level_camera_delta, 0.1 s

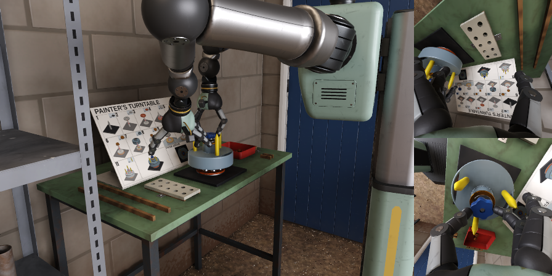R 8 261 1167, 0 100 0, -97 0 25, 39, tips 0 -30 145, 23 77 145, 0 27 147, -23 80 144. L -100 257 944, -16 85 50, -92 5 -38, 124, tips 0 72 145, 23 -102 129, 0 -70 146, -23 -102 129. Base. Camera 425, 0 24 97, 100 1 0

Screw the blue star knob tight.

R500495499500467500509t500495500i500509496m500506500r500507496 L500500500t500499499i500500500m500500500r500500500 B500500500
